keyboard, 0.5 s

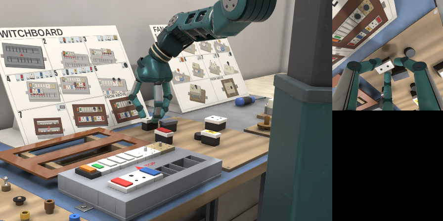R -23 301 1192, 0 100 0, 97 0 -26, 35, tips 0 -26 152, 23 13 152, -22 13 152. Base. Camera 340, 1 23 97, 100 -4 0

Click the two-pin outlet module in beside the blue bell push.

> f4 x25 thumb 0 5 -1 index -6 -4 -1 middle 5 -3 -1
